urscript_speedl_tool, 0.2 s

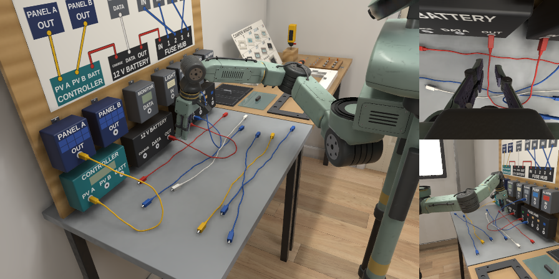R -125 553 1006, -22 97 12, 46 -1 89, 24. Base. Camera 648, -3 51 86, 100 6 0

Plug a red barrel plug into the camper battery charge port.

speedl(in_tool([-0.154, -0.055, -0.213, 0.10, -0.12, -0.85]), a=5)
rq_move(204)
set_base([0.000, 0.000, 0.00])
